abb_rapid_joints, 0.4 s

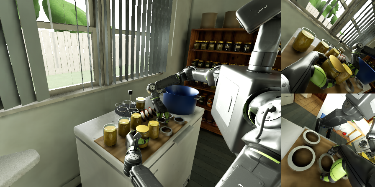R joints 70 69 -92 94 116 -86 -117, 332 -341 24, -1 1 -100, -73 69 1, 65, tips 15 8 125, 24 88 125, 6 88 125, -10 40 58, -21 41 53. L joints 34 29 -61 88 125 -30 -3, 414 -77 65, -44 -87 -20, -89 45 0, 60, tips 16 -10 124, 21 -84 125, 4 -85 125, -13 -86 121, -27 -83 109. Torso joints 460. Base. Camera 309 562 527, 18 -92 -34, -98 -20 4
T_ROB_R: MoveAbsJ [69.9,69.0,-91.8,94.2,115.9,-85.5,-117.5], vmax, fine, tool0;
T_ROB_R: g_MoveTo 64.6;
T_ROB_R: Set_thumb [15.1,8.2,124.7];
T_ROB_R: Set_index [23.8,87.8,125.4];
T_ROB_R: Set_middle [6.0,87.9,125.0];
T_ROB_R: Set_ring [-9.5,40.3,58.0];
T_ROB_R: Set_little [-21.2,40.6,52.8];
T_ROB_L: MoveAbsJ [33.8,28.5,-61.4,88.3,124.8,-29.5,-3.0], vmax, fine, tool0;
T_ROB_L: g_MoveTo 59.7;
T_ROB_L: Set_thumb [15.8,-10.2,124.3];
T_ROB_L: Set_index [20.6,-84.3,125.3];
T_ROB_L: Set_middle [3.9,-85.5,125.1];
T_ROB_L: Set_ring [-12.6,-85.8,121.4];
T_ROB_L: Set_little [-27.2,-82.6,109.0];
Set_torso [460.1];
Set_base [0.0,0.0,0.0];

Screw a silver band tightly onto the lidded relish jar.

T_ROB_R: MoveAbsJ [75.4,66.1,-88.5,98.1,116.1,-95.8,-116.5], vmax, fine, tool0;
T_ROB_R: g_MoveTo 50.1;
T_ROB_R: Set_thumb [16.6,35.4,120.7];
T_ROB_R: Set_index [22.7,72.7,124.4];
T_ROB_R: Set_middle [6.0,73.3,123.1];
T_ROB_R: Set_ring [-10.1,41.1,56.7];
T_ROB_R: Set_little [-21.4,41.9,51.2];
T_ROB_L: MoveAbsJ [33.8,28.6,-61.2,88.2,124.9,-29.7,-3.1], vmax, fine, tool0;
T_ROB_L: g_MoveTo 44.4;
T_ROB_L: Set_thumb [17.7,-46.9,116.2];
T_ROB_L: Set_index [20.4,-63.7,122.3];
T_ROB_L: Set_middle [4.0,-72.5,123.0];
T_ROB_L: Set_ring [-12.4,-79.7,121.3];
T_ROB_L: Set_little [-27.2,-79.6,109.0];
Set_base [0.0,-0.1,0.0];
